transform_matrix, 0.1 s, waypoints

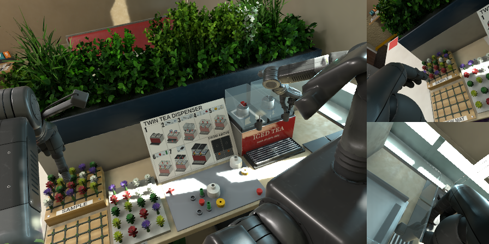R 471 -441 1029, -1 -5 -100, -22 -98 5, 0, tips 15 36 124, 16 55 126, 6 45 63, -10 43 56, -22 42 51. L 378 463 1313, 0 0 -100, -100 0 0, 96, tips 15 12 123, 21 -106 124, 4 -106 125, -13 -107 122, -28 -104 102. Base. Camera -143 393 1670, 74 -36 -56, -51 -85 -13
right matrix: 0.976 -0.216 -0.006 0.471 -0.216 -0.975 -0.048 -0.441 0.005 0.048 -0.999 1.029; gripper: 0.000; thumb: 0.015 0.036 0.124; index: 0.016 0.055 0.126; middle: 0.006 0.045 0.063; ring: -0.010 0.043 0.056; little: -0.022 0.042 0.051
left matrix: 0.000 -1.000 -0.001 0.378 -1.000 0.000 -0.002 0.463 0.002 0.001 -1.000 1.313; gripper: 0.096; thumb: 0.015 0.012 0.123; index: 0.021 -0.106 0.124; middle: 0.004 -0.106 0.125; ring: -0.013 -0.107 0.122; little: -0.028 -0.104 0.102
base: 0.000 0.000 0.000

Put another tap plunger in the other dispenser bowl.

right matrix: 0.976 -0.216 -0.002 0.472 -0.216 -0.975 -0.044 -0.440 0.007 0.044 -0.999 1.030; thumb: 0.015 0.034 0.124; index: 0.016 0.057 0.126; ring: -0.010 0.042 0.056
left matrix: 0.000 -1.000 0.000 0.377 -1.000 0.000 -0.001 0.463 0.001 0.000 -1.000 1.313
base: 0.001 0.000 0.000
